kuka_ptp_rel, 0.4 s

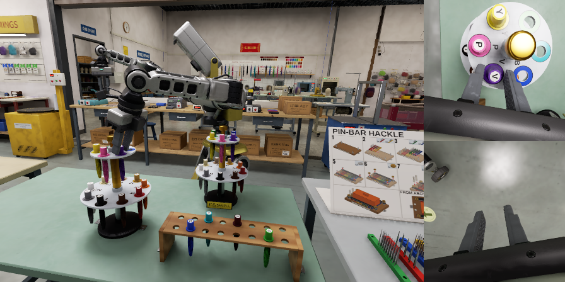R joints 131 47 -122 47 -70 108 112, 490 -470 419, 0 0 -100, 89 -45 0, 29. L joints 101 49 -94 57 -72 83 135, 585 359 282, 21 -27 -94, -80 -61 0, 29. Torso joints 410. Base. Camera 712 1029 477, -53 -80 -26, -84 55 2

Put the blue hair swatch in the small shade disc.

R: PTP_REL {A1 -0.08, A2 0.14, A3 -0.01, A4 0.31, A5 0.00, A6 -0.19, A7 0.16}
L: PTP_REL {A1 4.36, A2 -2.93, A3 -0.94, A4 -7.36, A5 1.51, A6 7.91, A7 -9.92}
SET_torso({t1 1.5})
